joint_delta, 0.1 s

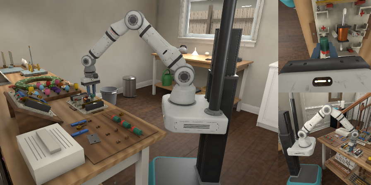R joints 9 39 95 0 46 36, 629 -89 40, 0 0 -100, 70 71 0, 24. Torso joints 406. Base. Camera 257 1040 459, 5 -94 -33, -100 -6 0

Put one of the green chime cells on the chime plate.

R500502502500496501476 B500500500
